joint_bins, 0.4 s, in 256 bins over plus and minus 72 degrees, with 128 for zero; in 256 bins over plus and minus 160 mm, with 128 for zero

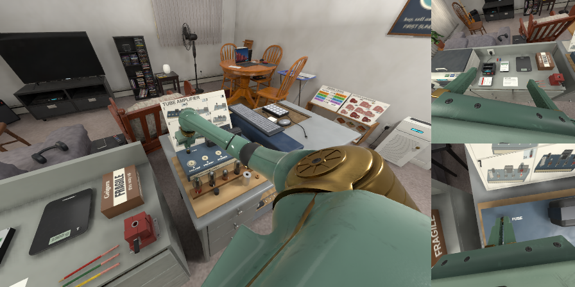R joints 47 36 -22 77 68 -105 59, 605 -406 115, 33 -10 -94, -29 -96 0, 5. L joints 14 83 57 120 -119 115 -42, 373 426 559, 82 -18 -55, -40 -86 -32, 110. Torso joints 320. Base. Head -50 40. Camera 127 -65 606, 49 -59 -64, -77 -64 0

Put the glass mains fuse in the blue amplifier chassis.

128 128 128 127 127 129 127 1 128 128 128 128 128 128 128 255 128 128 128 128 128 128
